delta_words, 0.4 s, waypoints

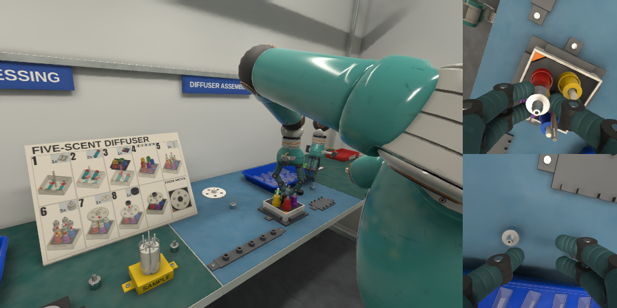R 372 361 929, -4 100 -6, -59 -8 -81, 29, tips 0 -24 146, 12 23 147, -12 23 147. L 210 324 712, 6 100 -2, -87 6 49, 13, tips 0 16 145, 12 -13 146, -12 -14 146. Base. Camera 436, 1 28 96, 100 -5 0

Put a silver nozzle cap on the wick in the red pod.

R right 21 down 12 away 29 cw 3 open 1t500500500i500500500m500500500 L left 1 near 1 tipaway 0 close 12t500488495i500509497m500509497 B500500500
